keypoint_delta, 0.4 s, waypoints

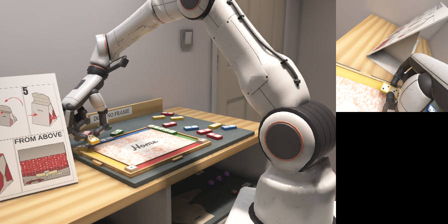R -238 313 935, 18 98 -7, -79 10 -60, 9, tips 25 45 155, 25 86 157, 9 64 89, -14 60 80, -31 59 73. Base. Camera 372, 0 24 97, 100 2 0

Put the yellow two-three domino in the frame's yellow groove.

R491516481496501500513499506t500506498i501494497m500500500r500500500l501499501 B500500500
